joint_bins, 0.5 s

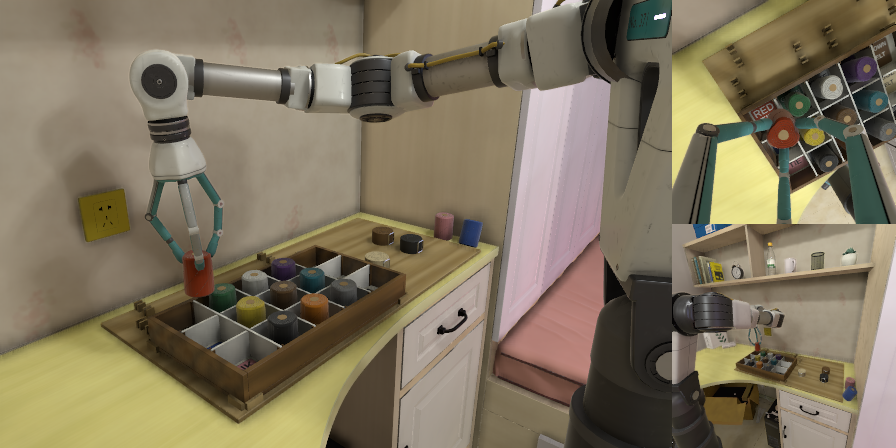R joints 75 27 -68 66 -113 102 26, 632 -148 165, -5 -10 -99, -99 -14 6, 38, tips 0 -25 199, 22 12 200, -22 13 200. Torso joints 391. Base. Camera 199 515 494, 26 -91 -34, -96 -28 0

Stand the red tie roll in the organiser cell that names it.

114 115 121 105 119 104 122 52 128 128 128 128 128 128 128 128 128 128 128 128 128
